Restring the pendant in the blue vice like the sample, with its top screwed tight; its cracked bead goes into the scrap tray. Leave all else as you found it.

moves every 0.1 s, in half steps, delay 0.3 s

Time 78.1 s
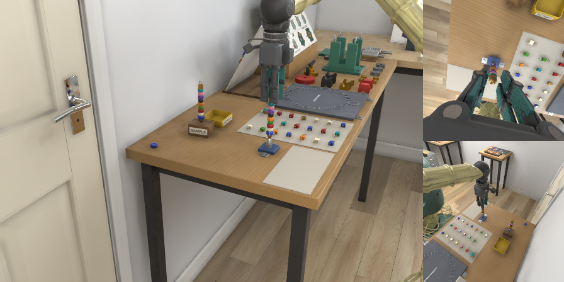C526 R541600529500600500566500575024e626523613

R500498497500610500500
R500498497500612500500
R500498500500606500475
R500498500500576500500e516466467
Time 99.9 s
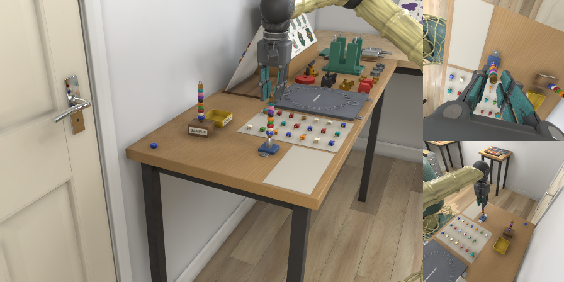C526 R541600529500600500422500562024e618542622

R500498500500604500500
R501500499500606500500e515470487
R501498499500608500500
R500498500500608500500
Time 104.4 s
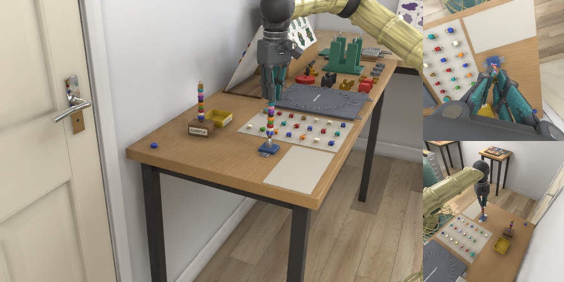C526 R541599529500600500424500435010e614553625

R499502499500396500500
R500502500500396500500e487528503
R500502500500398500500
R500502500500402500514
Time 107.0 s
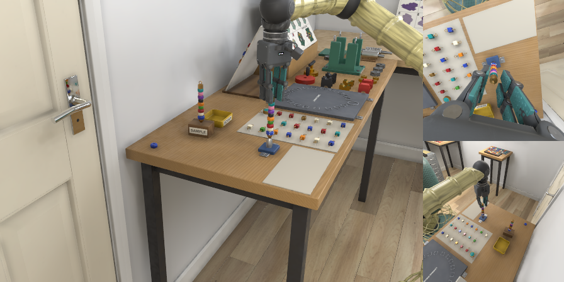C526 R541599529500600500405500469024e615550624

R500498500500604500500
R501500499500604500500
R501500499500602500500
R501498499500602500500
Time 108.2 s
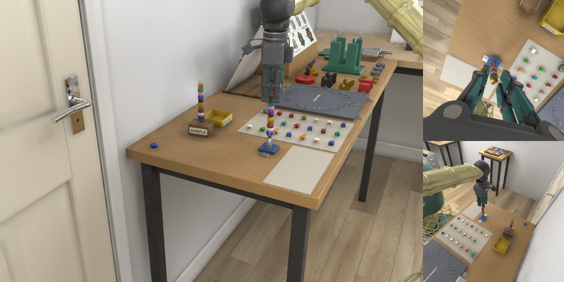C526 R541599529500600500549500587024e624528616

R500498500500608500500
R500498500500608500500
R500498497500610500500
R500498497500606500475e520454456
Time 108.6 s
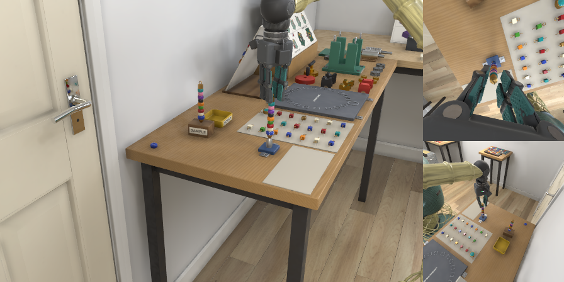C526 R541599529500600500597500523024e628519610

R500498500500578500500
R501500501500546500500
R500500500500522500500
hold
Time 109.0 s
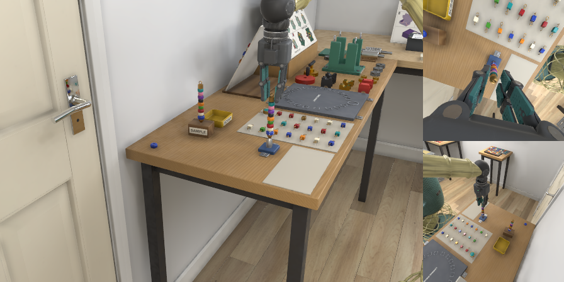C526 R541599529500600500587500451012e632509601

hold
hold
hold
R500500500500470500500
R500500500500438500500
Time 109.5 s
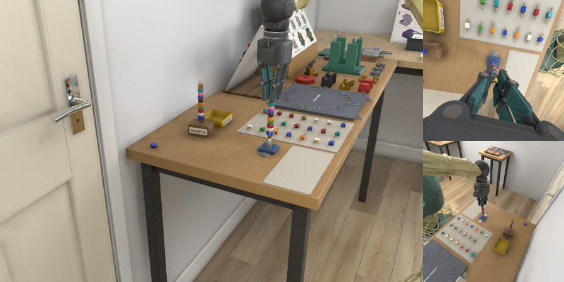C526 R541599529500600500582500442011e633508600

R500500500500414500500
R500500500500398500500
R500500500500392500500e476552543
R500500500500390500500
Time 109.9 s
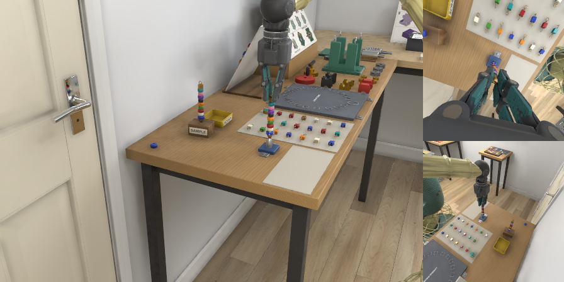C526 R541599529500600500598500480011e631513605

R500502497500390500500
R500502497500392500500
R500502500500392500500e480548529
R500502500500394500500
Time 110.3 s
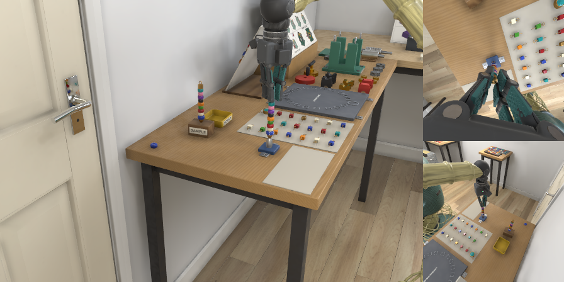C526 R541599529500600500580500560011e626524613

R500502500500396500500
R500502497500396500500
R500502497500396500500
R500502500500396500500e485540516
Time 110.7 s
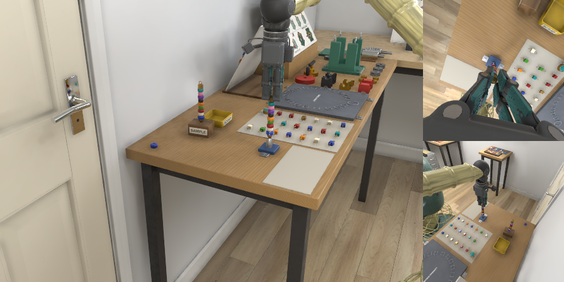C526 R541599529500600500512500599011e622533618

R500502500500394500500
R500502500501394499500
R500502497501396499500
R500502497500396500500
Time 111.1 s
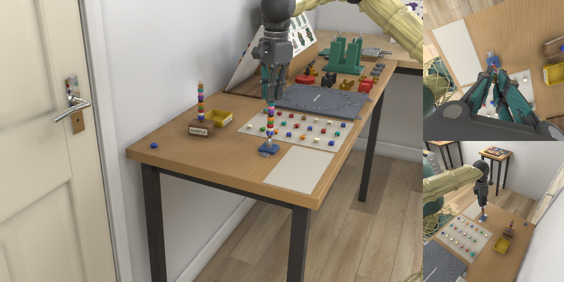C526 R541599529500600500436500577011e619541622

R500502500500396500500e485534510
R500502500501396499500
R500502497501396499500
R501502499500396500500
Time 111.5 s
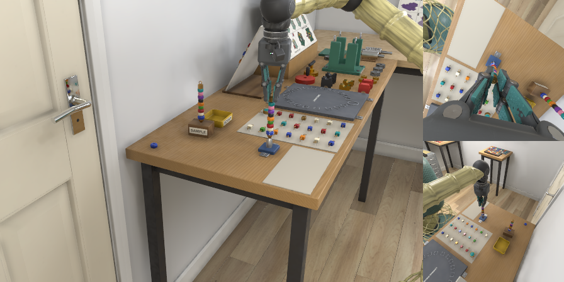C526 R541599529500600500400500508011e616547624

R500502500500396500500
R500502500500396500500e487530506
R501500499501394499500
R500498500501402499500
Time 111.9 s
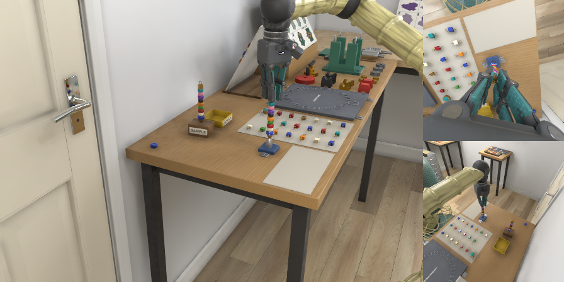C526 R541599529500600500425500434011e614553625

R499496499500428500500
R500496497500456500500
R501498499500480500500
hold
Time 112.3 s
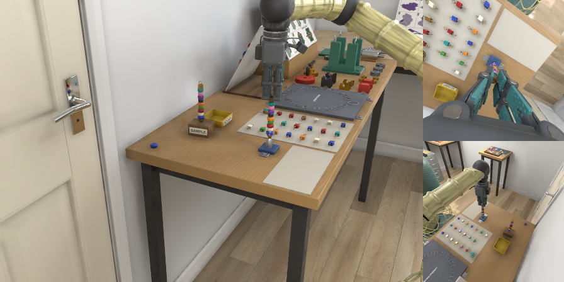C526 R541599529500600500485500401011e611558626

hold
hold
R499498499
R499486496
R502476490
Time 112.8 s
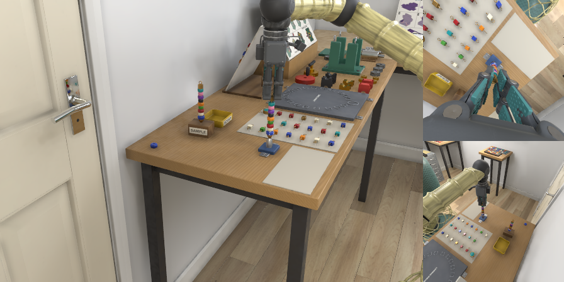C526 R541598529500600500493500400011e611558626

R504486475
R504508459
R503536444e466504474
R506556431e458510468
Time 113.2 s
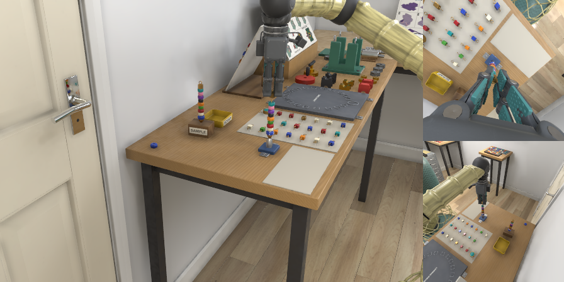C526 R542595527500600500493500400011e610556624

R507568427e455512465
R507572427e454514463
R507576430e454516463
R505580434e455520462
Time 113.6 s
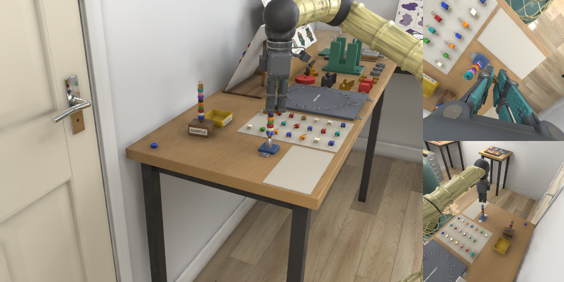C526 R543606512500600500493500400011e601557617

R505584442e458524465
R504582453e463528471
R503568473e474528483
R502552487
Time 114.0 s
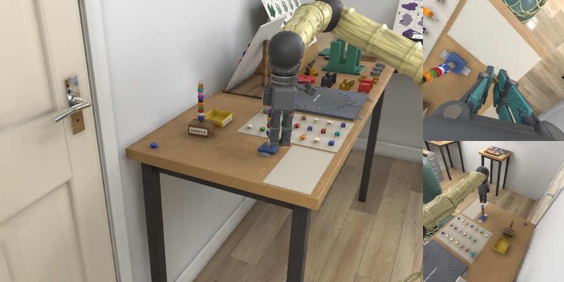C526 R544624498500600500493500400011e591561609

R500532497
R500518500500500500523
R500506500
hold
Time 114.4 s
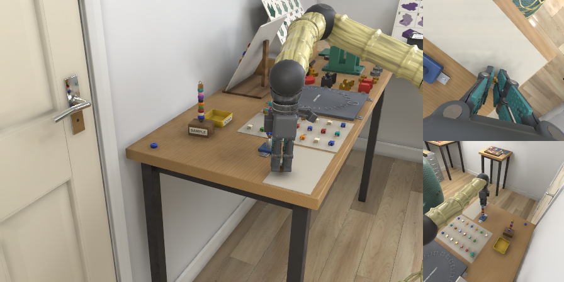C526 R545636494500600500493500400011e587566606

hold
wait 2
R500478500
R500454500
R500428503
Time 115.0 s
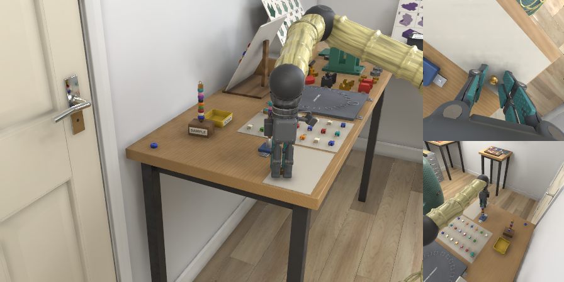C526 R545637494500600500493500400034e587566606

R500412506
R499402517
R498402528e529468514
R497408542e533476522
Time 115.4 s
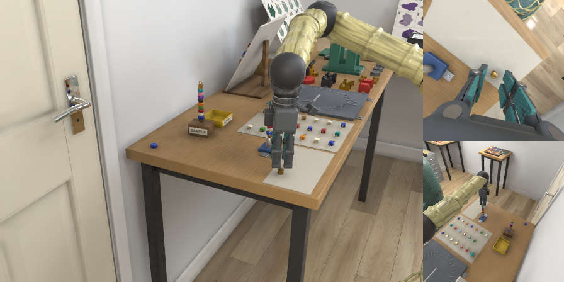C526 R544625495500600500493500400034e590560606

R495420558e538482531
R493440576e544494544
R492462587e547506550
R492482590e548514551
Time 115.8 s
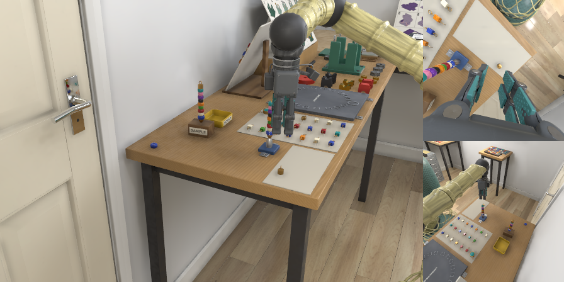C526 R544604502500600500493500400034e598554612

R492498585e543522548
R495518563
R496534538
R499544517
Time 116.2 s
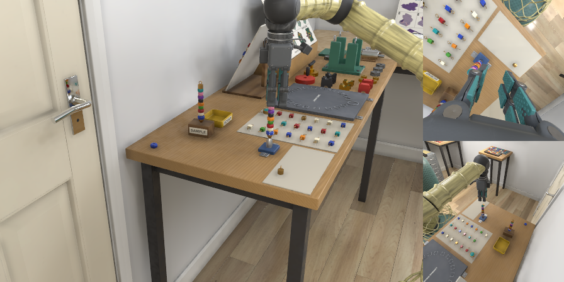C526 R542597522500600499493499400034e608557623

R500544503
R500532500
R500516500
R501506499
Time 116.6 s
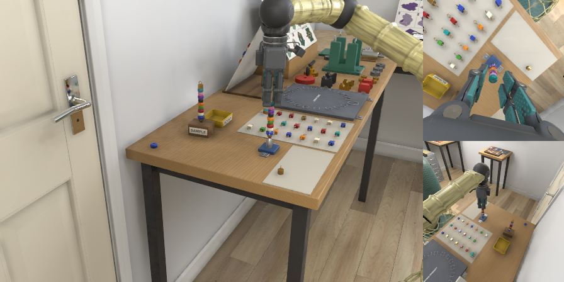C526 R541605529500600500493500400034e610562627

hold
hold
R499498499500500500475
hold
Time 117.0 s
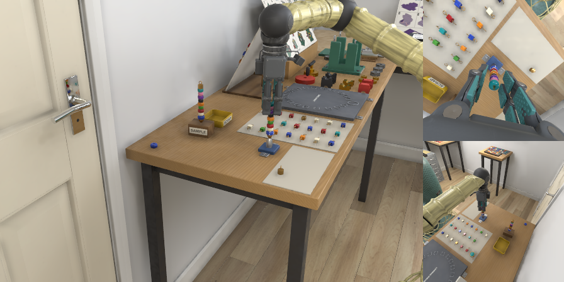C526 R541608529500600500493500400034e610562627

hold
hold
hold
hold
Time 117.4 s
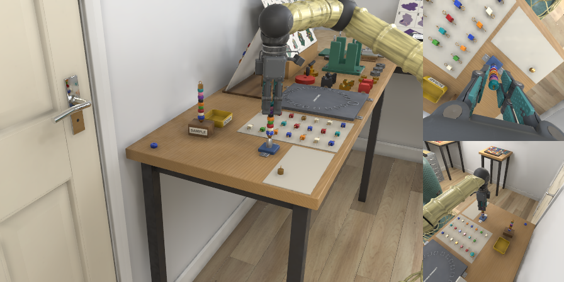C526 R541608529500600500493500400013e610562627

R501482499
R501462499
R501446499
R501442499
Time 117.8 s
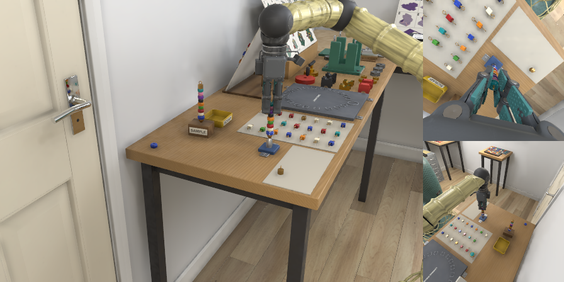C526 R541608529500600500493500400013e610562627

R506452495
R513470488
R527492479
R539510471e499506501
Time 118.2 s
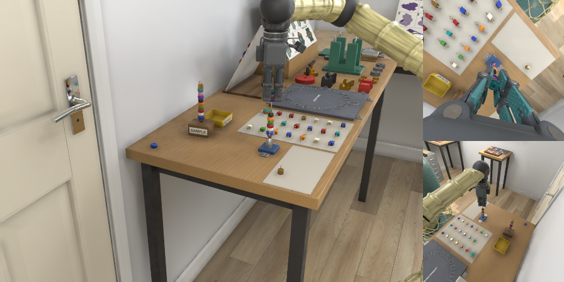C526 R541596529500600500493500400013e611557626

R550530463e500506503
R559550458e498510504
R562564456
R558576459
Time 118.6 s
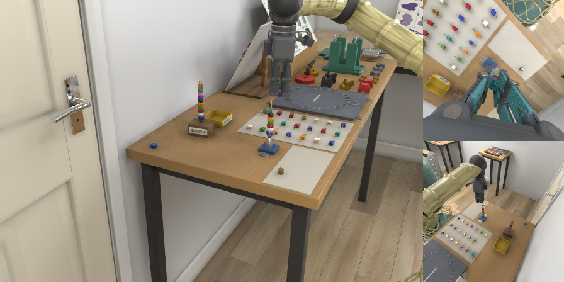C526 R548596524500600500493500400013e611556625

R546586467
R534592475
R524592484
R515584490
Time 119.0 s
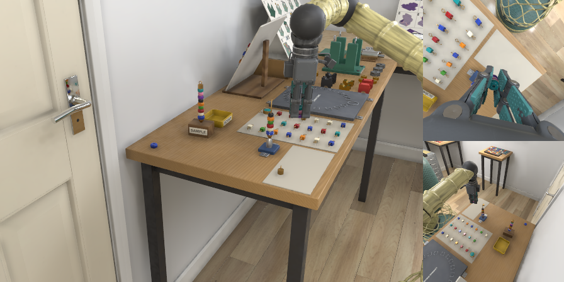C526 R561611515500600501493501400013e609560625

R509566495e488534505
R503548497
R500532500
R500518500500500500521
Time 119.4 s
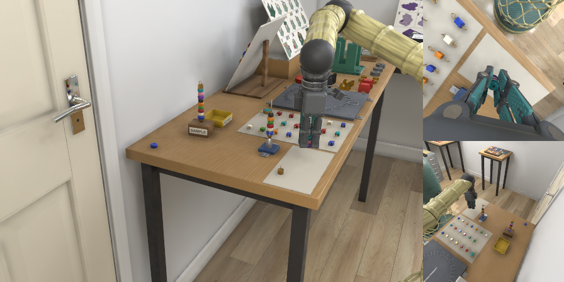C526 R566631512500600500493500400013e606567626

R500506500
hold
hold
hold
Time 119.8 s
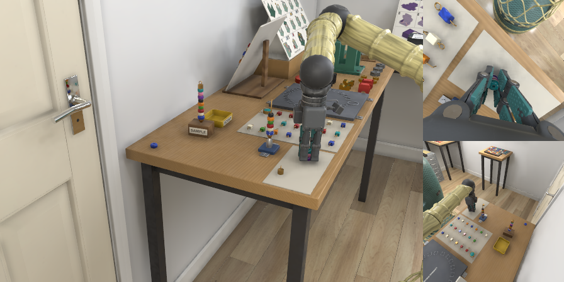C526 R566637512500600500493500400025e605569626

hold
R500480500
R499458501
R494440508
R486428518
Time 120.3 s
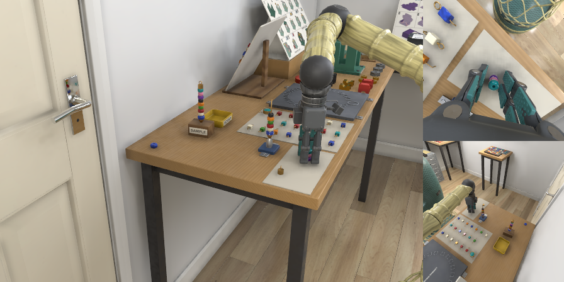C526 R566635512500600500493500400034e606568626

R475422533
R468424545
R460428551e526494517
R452434551
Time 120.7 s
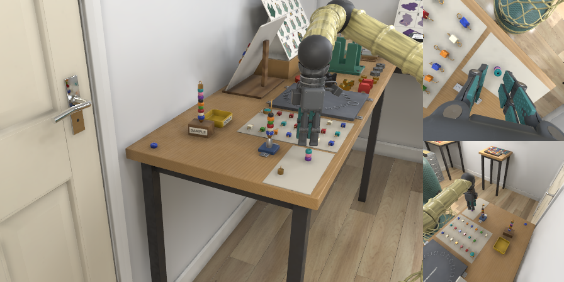C526 R563620517500600500493500400034e610563627

R445454541
R443472526
R444494512
R449514505
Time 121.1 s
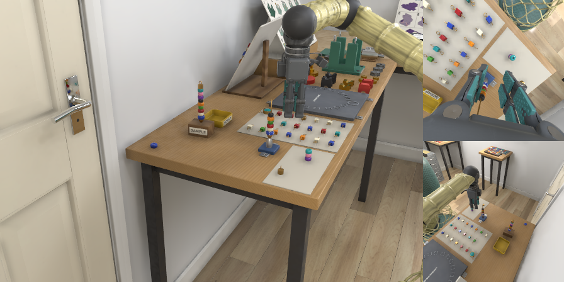C526 R553606527501600500493500400034e614561630

R466538501
R483552499
R494552500
R500544500
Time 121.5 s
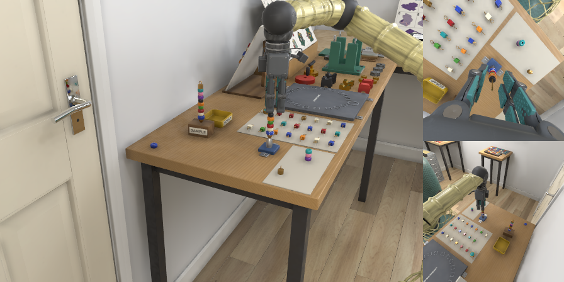C526 R542609529501600500494500400034e611562627

R501528499
R500514500
R500506500
hold
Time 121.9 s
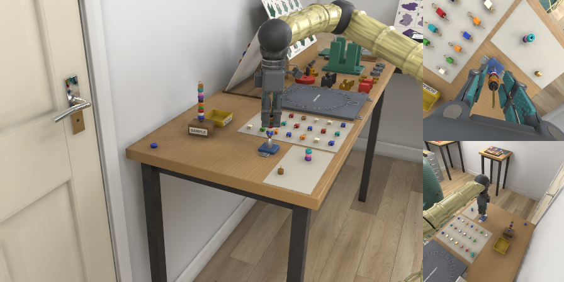C526 R541619529501600500493500400034e610566628

hold
R500498497500500500477
R500500497
hold
hold
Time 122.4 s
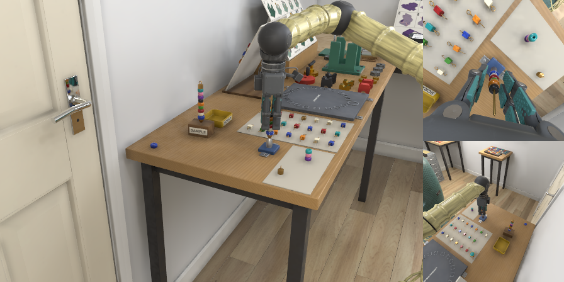C526 R541619529500600500493500400034e610566628

hold
hold
hold
hold
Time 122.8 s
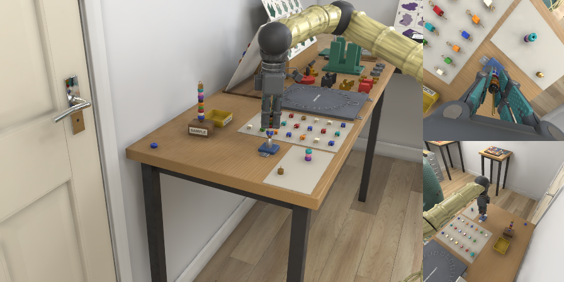C526 R541619529500600500493500400015e610566628

R500482500
R500460500e503488497
R501436499e503482495
R501422499e503474492
R501422499
R500430497
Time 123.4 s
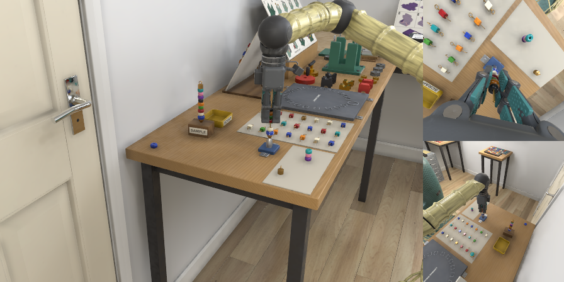C526 R541611529500600500493500400015e610564628

R502448493
R506468486
R513490475
R519508461
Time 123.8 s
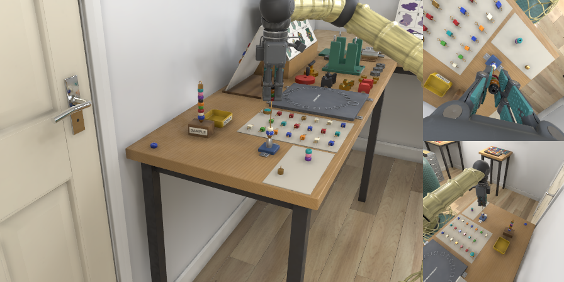C526 R541596529500600500493500400015e611557625

R526528448
R528542441
R527560444
R524574452
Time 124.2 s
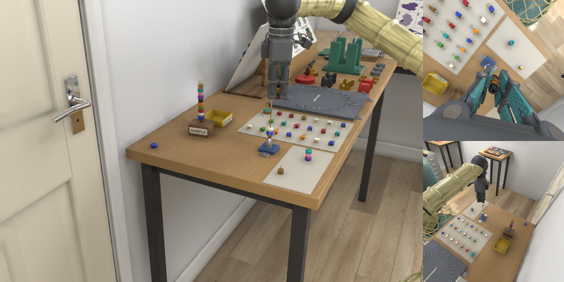C526 R546598521500600500493500400015e608555622

R519588464e475530493
R514596474e476538497
R508594485e479542500
R505586490
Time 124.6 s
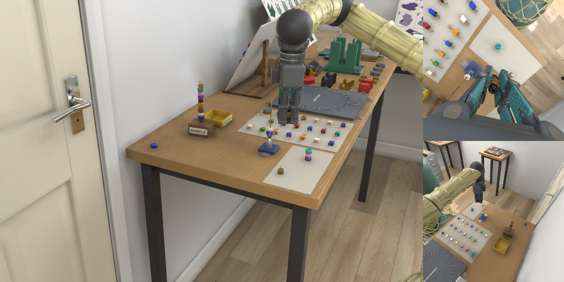C526 R551614510500600501493501400015e602559619

R502568496
R501548499
R501528499
R500516500501500501518
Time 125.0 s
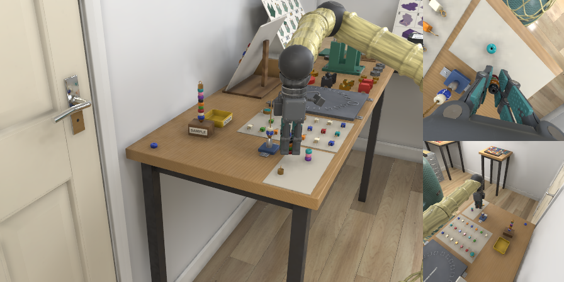C526 R552633508501600500493500400015e598567619

R500508500
hold
hold
hold
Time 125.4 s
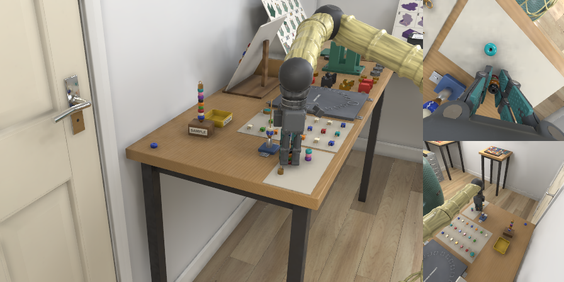C526 R552637508500600500493500400033e598568619

hold
R500478500
R500456500
R503442503
R502438511
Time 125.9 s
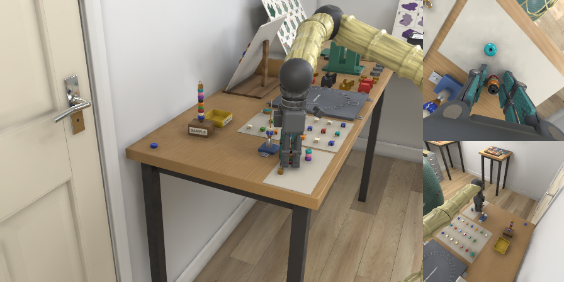C526 R552636508500600500494500400033e598567619

R505440536
R508444560e550500544
R504454574
R496466573
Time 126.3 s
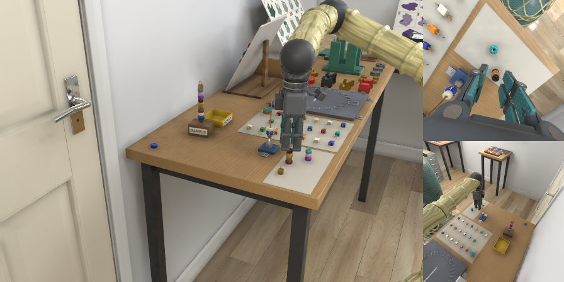C526 R553623512500600500493500400033e603562621

R480478555
R464488535
R452504516
R451518506
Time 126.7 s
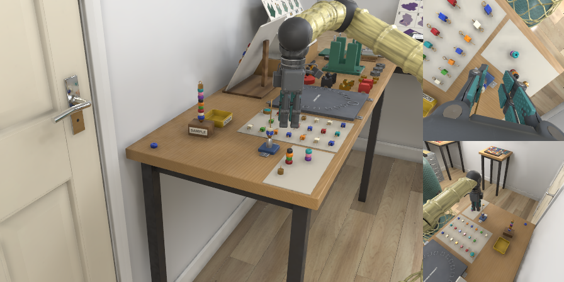C526 R551614527500600500494500400033e613564630

R466530501500500500500
R483536499
R494526500
R499514499
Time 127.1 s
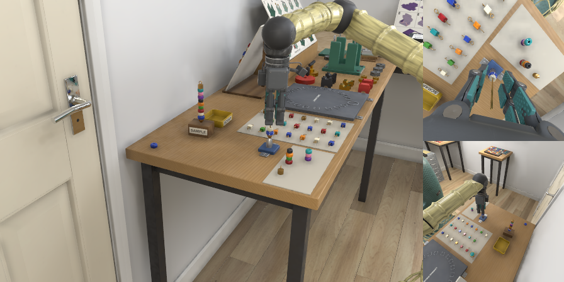C526 R542618529501600500493500400033e610565628

R501506499
hold
hold
R500500500500500500473
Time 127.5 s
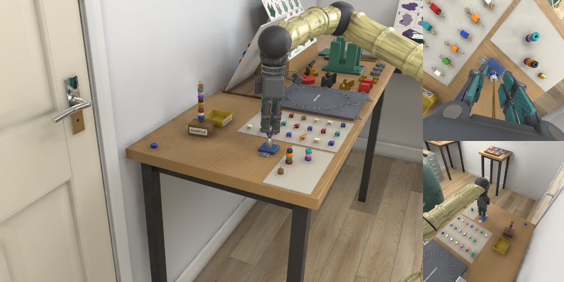C526 R541622529500600500493500400033e610567628

hold
hold
hold
hold
hold
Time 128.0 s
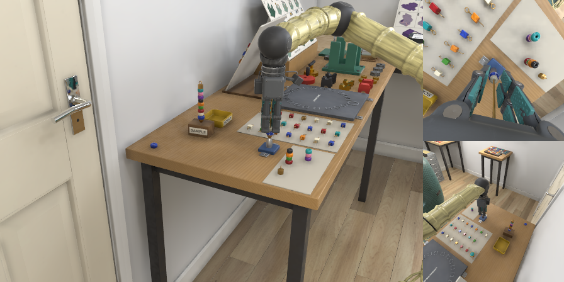C526 R541622529500600500494500400010e610567628

R500478497
R500454497
R501426499e505474493
R500408500e505468490
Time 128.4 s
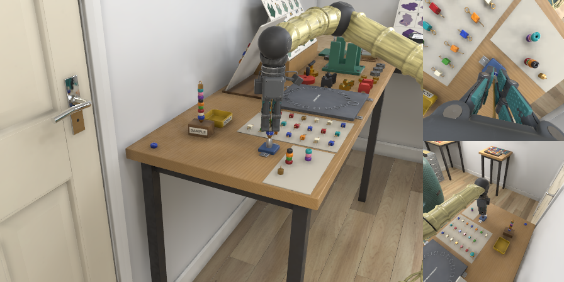C526 R541622529500600500493500400010e610566628

R501406499e503466489
R503414497
R511442498
R523470496
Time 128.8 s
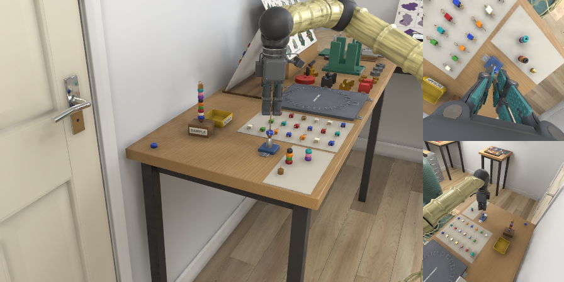C526 R541605529500600500494500400010e611560627

R542506493
R556534491
R563558492
R558578494
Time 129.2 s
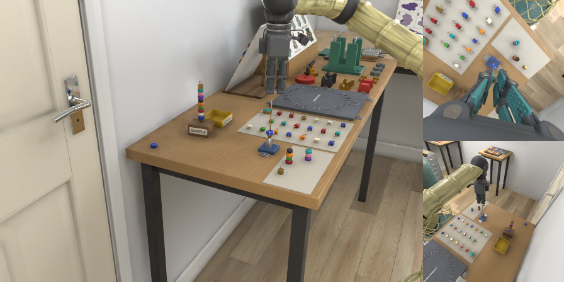C526 R545594529500600500494500400010e613556627

R544592493
R530600495e502546520
R519600497
R513596499
